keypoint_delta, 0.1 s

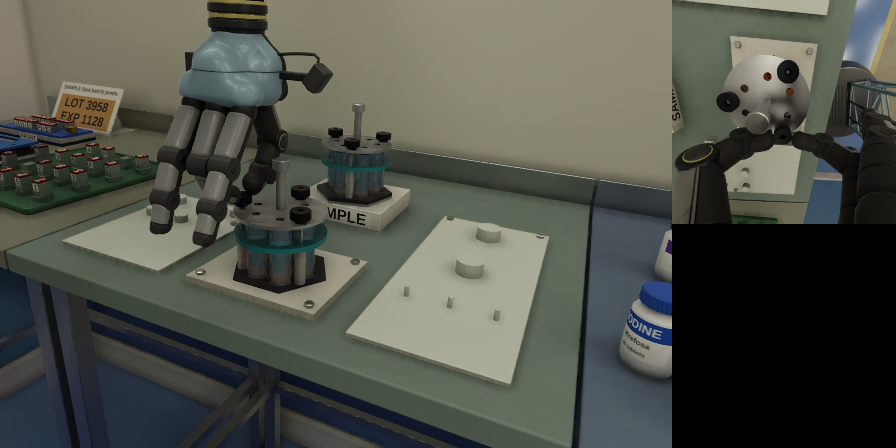R -100 191 552, -1 100 0, -42 -1 -91, 20, tips 0 -24 158, 30 105 172, 0 19 160, -30 96 176. Camera 295, 2 37 93, 100 -4 0

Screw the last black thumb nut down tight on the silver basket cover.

R499500500485500511520500490t500497500i500513491m500504500r500520488
